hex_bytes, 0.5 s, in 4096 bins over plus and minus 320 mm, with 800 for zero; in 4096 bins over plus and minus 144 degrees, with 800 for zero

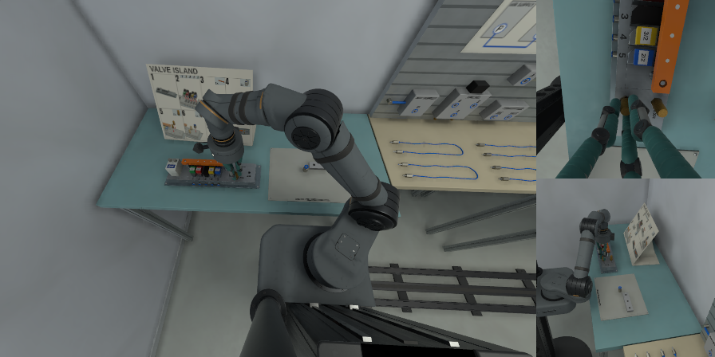R -126 587 352, 0 100 0, -70 0 71, 15. Base. Camera 646, 0 87 49, 100 0 0

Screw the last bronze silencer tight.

8008007FC7FF802B45EB7800800800
